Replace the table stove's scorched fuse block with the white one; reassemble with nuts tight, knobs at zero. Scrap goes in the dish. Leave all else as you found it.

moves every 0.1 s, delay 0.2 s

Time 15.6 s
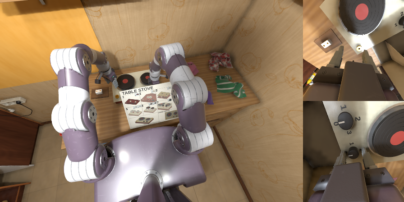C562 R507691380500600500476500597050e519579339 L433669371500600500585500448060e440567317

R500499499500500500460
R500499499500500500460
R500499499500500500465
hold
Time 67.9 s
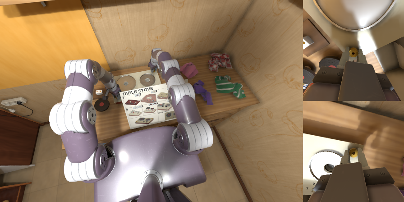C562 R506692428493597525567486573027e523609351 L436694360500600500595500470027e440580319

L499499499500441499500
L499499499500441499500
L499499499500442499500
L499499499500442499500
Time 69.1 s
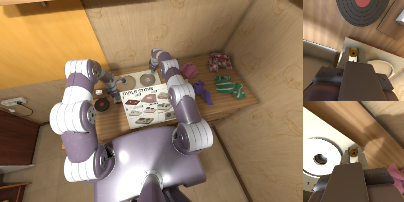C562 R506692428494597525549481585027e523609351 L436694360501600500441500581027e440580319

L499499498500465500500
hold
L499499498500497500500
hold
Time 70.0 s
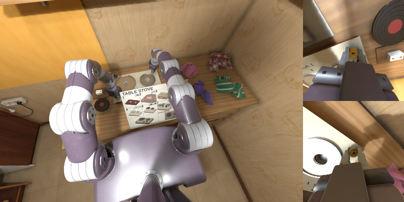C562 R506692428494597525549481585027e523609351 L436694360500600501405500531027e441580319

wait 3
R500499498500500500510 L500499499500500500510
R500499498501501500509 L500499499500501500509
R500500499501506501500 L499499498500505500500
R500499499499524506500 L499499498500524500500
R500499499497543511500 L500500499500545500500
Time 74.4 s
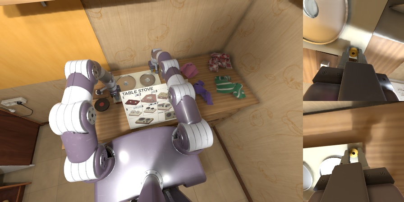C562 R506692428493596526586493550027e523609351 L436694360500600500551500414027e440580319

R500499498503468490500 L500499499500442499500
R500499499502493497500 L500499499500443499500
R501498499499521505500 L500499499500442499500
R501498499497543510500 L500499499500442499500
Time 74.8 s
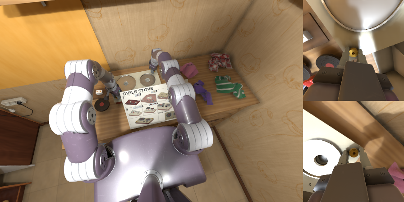C562 R506692428494596526553481583037e523609351 L436694360500600500598500480027e441580319

R500498499497554513500 L500499499500442499500
R499499498497555514500 L500499499500443498500
R500499498497555515500 L499499499501442498500
R501499498497555515500 L499499499501442499500
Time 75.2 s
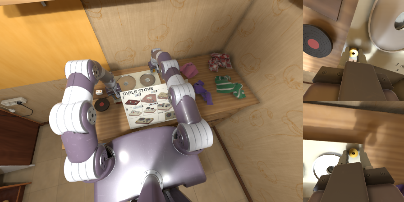C562 R506692428494596526595498530037e523609350 L436694360500600499580500560027e441580319

R500499498497555514500 L499499499501443500500
R500498498497552513500 L499499499501443500500
R499498499498533509500 L499499499501442499500
R500498499499509503479 L499499499501442499500
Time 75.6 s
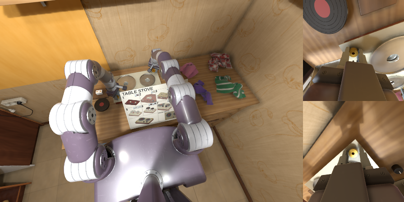C562 R506692428494596526587517454037e522608350 L436694360500600500509500600027e440580319

R500499498501479495500 L499499499500442500500
R500499498503456489500 L499499499500443500500
R500499498504446486500 L499499499500443500500
R500500498504444485500 L499499499500446499510
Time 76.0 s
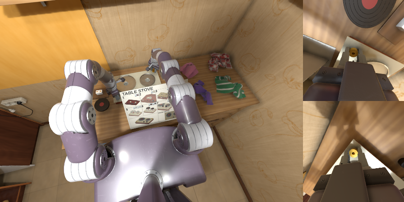C562 R506691428493596526595514472027e523609351 L436694360500600500432500574027e440580319

R500500498504444485500 L499499498500467500500
R500500498504444485500 L500499499500492500500
R500500498504445484500 L501499499500522500500
R500499498504448485500 L500499498500541500500
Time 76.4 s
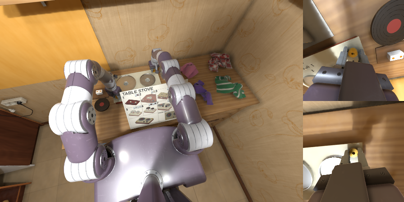C562 R506692428492596526586493551027e523608350 L436694360500600500406500533037e440580319

R500499498503467490500 L500499498500533500500
R500500498502487495500
hold
L500499499500500500500
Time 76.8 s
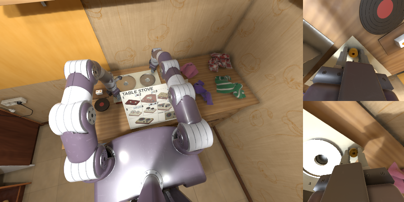C562 R506691428493597525550482585027e523609350 L436694360501600500426501568037e440580319

R500499498500500500500
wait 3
R500499498501502500510 L500499499501523501500
R500500498501506501509 L499499499501546501500
R500499499499524506500 L500499499500557500500
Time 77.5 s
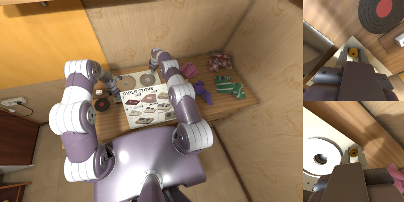C562 R506691428494597525550481585030e523609350 L436694360501600500429500570037e441580319

R501499499497543511500 L500499499500558500500
R501499499497553514500 L500499499500558501500
R500499499497555514500 L500499499500557501500
R500498498497555514500 L500499499500557501500
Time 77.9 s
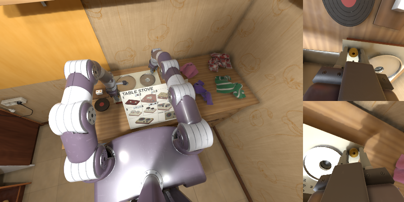C562 R506692428494596526582490556036e523609350 L436694360500600500502500600037e441580319

R500498498497555514500 L500499499500557500500
R500499498497555515500 L500499499500558500500
R500499498497551514500 L500499499500557501500
R500499499498533509500 L500499499500557501500
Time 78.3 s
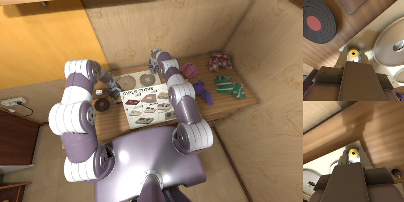C562 R506692428495596526597511480036e523608350 L436694360500600500575500566037e440580319

R500498499499509503480 L500499499500557501500
R500499498501479495500 L500499499500557500500
R501499498503457489500 L500499499500558500500
R501499498504446486500 L500499499500557501500
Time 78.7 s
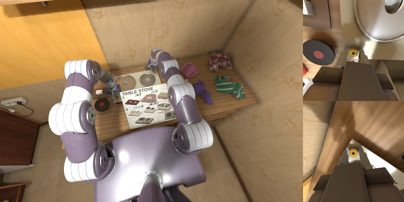C562 R506692428494596526584519449036e523609350 L436694360500600500599500489037e440580319

R500498498504444485500 L500499499500558501500
R500498498504444485500 L500499499500558501500
R500499498504444485500 L500499499501558500500
R500498498504444485500 L500499499501557500500
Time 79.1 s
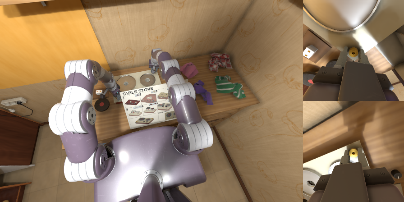C562 R506692428494596526597500522027e523608350 L436694360500600500558500419037e441580319

R500498498504448485510 L500499499500557501500
R500499498503468490500 L500499499500557501500
R500499498501493496500 L500499499500557500500
R501499499499522504500 L499499499500557500500
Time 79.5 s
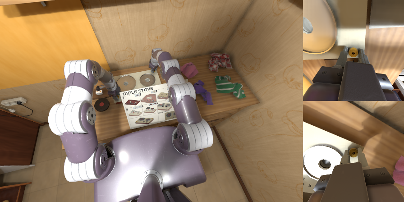C562 R506692428493596525554482582037e523608350 L436694360500600500479500402037e441580319

R501499499498543511500 L500500499501553501500
R500499499497553514500 L500500499501535500500
R500498499497555514500 L500499499500510500479
R500498498496556514500 L500499499500479500500
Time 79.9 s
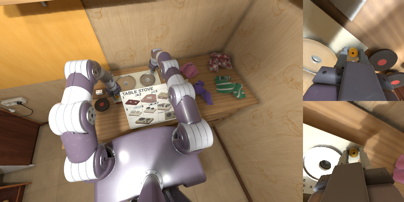C562 R506692428494596526582490557037e523609350 L436694360500600500416500445037e441580319

R500499498496555515500 L500499499500455500500
R500499498497555515500 L500499498500444499500
R501499498497551513500 L500499498500443499500
R500498498498533508500 L500499499500443499500
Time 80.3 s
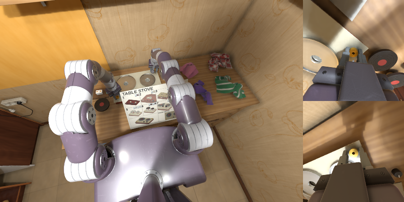C562 R506692428494596526597511480037e523609350 L436694360500600500442500418026e440580319

R500498498500509503479 L500499499500442500500
R500499498502479495500 L500499499500442500500
R500499498503457489500 L500499499500442499500
R500499498503446486500 L500499499500442499500
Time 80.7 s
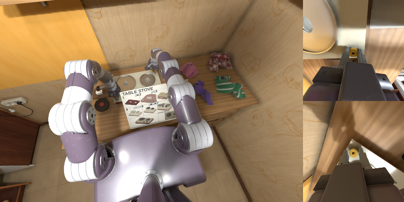C562 R506692428494596526584519449027e523608350 L436694360500600500522500402026e441580319

R500500499503444485500 L500499499500443499500
R500500499504444485500 L500499499500443499500
R500500499504444485500 L500499499500442499500
R500499499504444484500 L500499499500442499500
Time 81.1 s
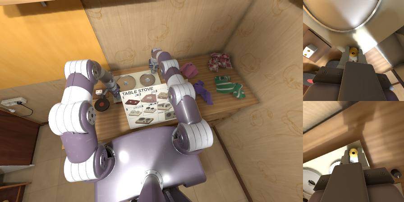C562 R506691428493597525598501522026e523609351 L436694360500600500587500450026e440580319

R500499498505448485510 L500499499500442499500
R500499498504468490500 L500499499500442499500
R500499499502492497500 L499499499501442499500
R500498499499521505500 L499499499501443499500
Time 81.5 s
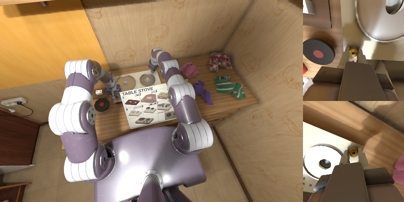C562 R506692428493596525554482582036e523609350 L436694360500600500595500532026e441580319

R501498499497543511500 L499499499501443499500
R500498499497554513500 L499499499501442499500
R500499498497556514500 L499499499501442499500
R499499498497555514500 L499499499501442499500
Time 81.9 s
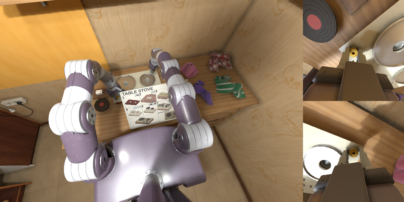C562 R506691428494596526582490557036e523609350 L436694360500600500540500592026e440580319

R500498498497555514500 L499499499501442499500
R500498498496555515500 L499499499500442500500
R500498498497551514500 L499499499500442500500
R500499499498533509500 L499499499500442500500
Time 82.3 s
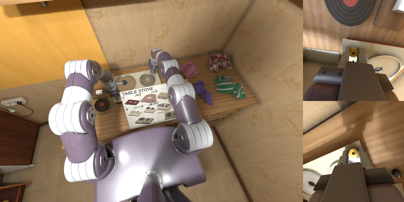C562 R506692428495596526597511480036e523608350 L436694360500600500458500591026e440580319

R499499498500509502479 L499499498500446499510
R500499498501480495500 L499499498500467500500
R500499498503457489500 L499499499500493500500
R500499498504446486500 L500499499500522500500
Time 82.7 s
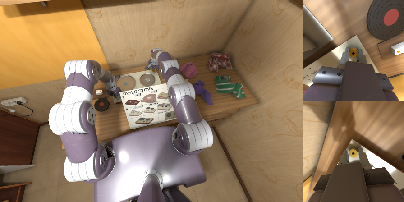C562 R506692428494596526584519449028e523609350 L436693359501600500406501535036e440580319

R500499498504444485500 L500499499501545500500
R500500498503444485500 L501499499501556501500
R500500499503444485500 L500499500500557501500
R500500498504444484500 L500499499500558500500
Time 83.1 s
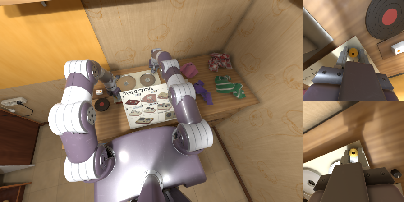C562 R506691428493596526598501522026e523608350 L436693360500600500427500568036e440580319

R500499498505448485500 L500499498500553500500
R500499498503467490500 L500499498500534500500
R500500498501487496500 L500500499500513500500
hold
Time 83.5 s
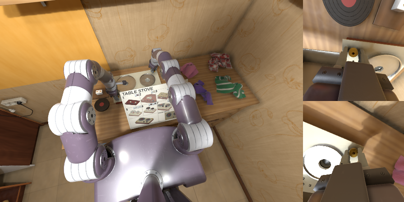C562 R506691428493596525554482582027e523609351 L436693360500600500496500600036e440580319

R500500498501500499500
hold
hold
R500499498500500500500
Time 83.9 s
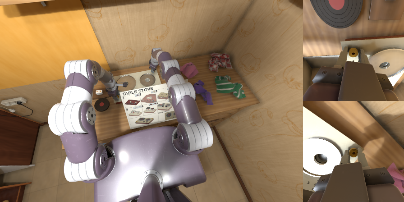C562 R506691428493597525549481585027e523609350 L436694360501600500501500600036e440580319

hold
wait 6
R500499498500500500510 L500499499500504500500
R500499498501501500509 L500499499500523501500
R500500498501506501500 L500499499500544501500
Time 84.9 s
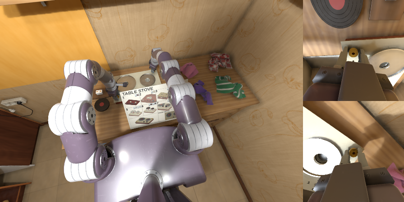C562 R506691428493597525549482585027e523609350 L436694360501600500503500600036e440580319

R500500498499524505500 L500499499500555500500
R500500498498543511500 L499499499500558500500
R500500499497553514500 L499499499500557501500
R500498500497555514500 L500499499500557501500
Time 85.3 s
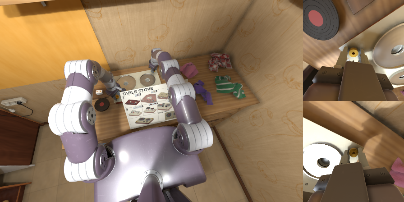C562 R506692428494596526575487564036e523609350 L436693360501600500568500573036e440580319

R501498499496555514500 L501499499500558500500
R500498498497556515500 L500499499500558500500
R500499498497556515500 L500499499500557501500
R500499498497551513500 L500499499501557501500
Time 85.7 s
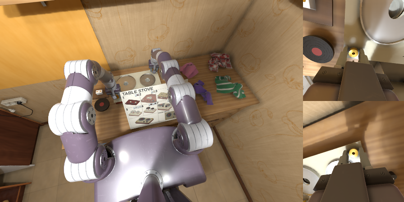C562 R506691428494596526599509490036e523609350 L436693360501600500600499499036e440580319

R501499499498533509500 L500499499500557500500
R500498499500509503480 L500499499500557501500
R500498498501479495500 L500499499500558501500
R500498498503456488500 L500499499500558501500
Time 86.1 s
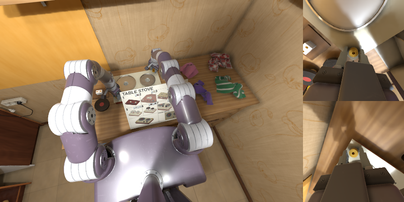C562 R506692428494596526581520446028e523609350 L436693360500600500567500425036e440580319

R500499498504446486500 L500499499500557500500
R500499498504445486500 L500499499500557500500
R500500498503445485500 L500500499501557500500
R500500498503444484500 L500500499501557501500
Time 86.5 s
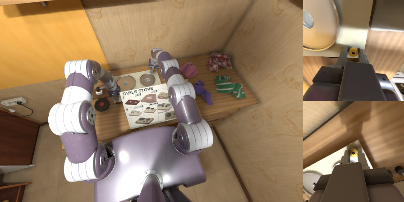C562 R506691428493596526599504512026e523608351 L436693360500600500489500401036e440580319

R500499498504444484500 L500499499501557501500
R500499498504448486510 L500499499500554500500
R500499498503468490500 L500499498500534500500
R500499499502492496500 L499499498500509500480
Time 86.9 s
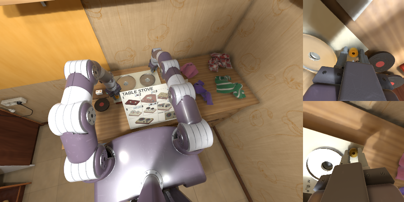C562 R506691428493597525560484578036e523609350 L436693360500600500420500440036e440580319

R500498499500521505500 L500499499500479500500
R501498499498543511500 L500499499500456500500
R501498499497553514500 L500499499500444499500
R500499498496555514500 L500499499500442499500
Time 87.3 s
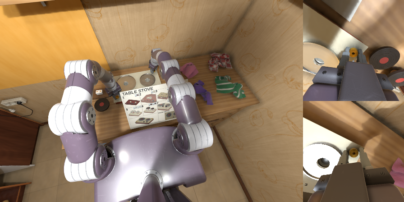C562 R506691428494596526575487564037e523608350 L436693360500600500434500425026e440580319

R500499498496555514500 L500499499500442500500
R500499498497556514500 L500499499500442500500
R500498498497555514500 L500499499500443499500
R500498498497551514500 L499499499500443499500
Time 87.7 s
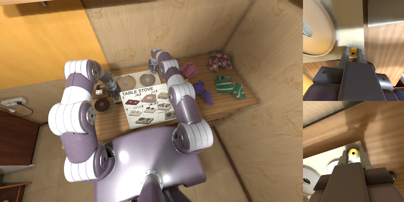C562 R506691428494596526599508490037e523609350 L436693360500600500512500401026e441580319

R500499499498533509500 L500499499500442499500
R500499499500509502479 L500499499500442499500
R500499498502479495500 L500499499500442499500
R500498498503457489500 L500499499500442499500
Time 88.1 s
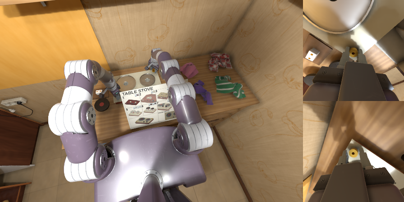C562 R506691428494596526582519446034e523609350 L436693360500600500581500442026e441580319

R500499498503446486500 L500499499500443499500
R500499498503444485500 L500499499500442499500
R500500499504445485500 L500499499501442499500
R500500499504445485500 L500499499501443499500
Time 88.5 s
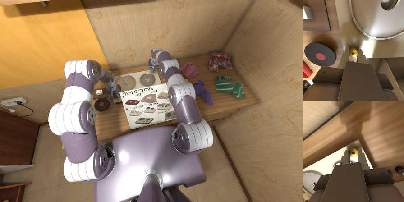C562 R506691428494596526599503513026e523608351 L436693360500600500597501522026e441580319

R500499498504444485500 L500499499501443499500
R500499498504447485510 L500499499501442499500
R500499498503467490500 L500499499501442498500
R500499499502493496500 L500499499501442498500
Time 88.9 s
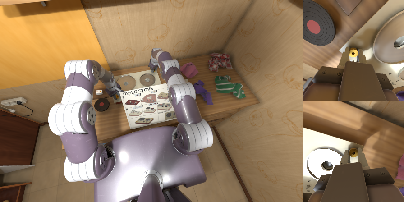C562 R506691428493597525560484579036e523609350 L436693360499600500549501587026e441580318

R501498499500522504500 L500499499501442499500
R501499499498543511500 L500499499501442500500
R500499499497553514500 L500499499501442500500
R500499498496555514500 L500499499501443499500
